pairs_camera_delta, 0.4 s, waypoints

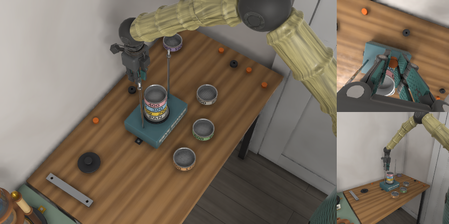R -107 -124 1534, 0 51 86, 58 -70 42, 18. Camera 1458, 0 -52 -86

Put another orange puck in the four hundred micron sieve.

position x=+52 y=+36 z=-32 rotation rx=-0.1 ry=+0.1 rz=-0.1 grip=-8
